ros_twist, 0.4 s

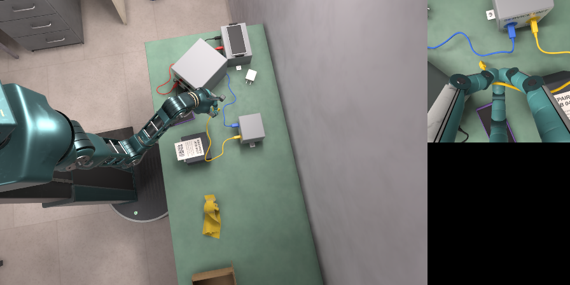R 486 151 151, 42 -10 -90, -65 -73 -22, 0, tips 0 -7 152, 5 3 154, -6 4 153. Base. Camera 419 -197 1253, 4 19 -98, 98 -19 0

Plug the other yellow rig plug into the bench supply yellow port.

twist: {linear: {x: 0.075, y: 0.000, z: 0.005}, angular: {x: -0.02, y: -0.07, z: -0.07}}
gripper: {position: 0.002}
thumb: {thumb_x: 0.000, thumb_y: 0.000, thumb_z: 0.000}
index: {index_x: 0.000, index_y: 0.000, index_z: 0.000}
middle: {middle_x: 0.000, middle_y: 0.000, middle_z: 0.000}
cmd_vel: {linear: {x: 0.000, y: 0.000}, angular: {z: 0.000}}
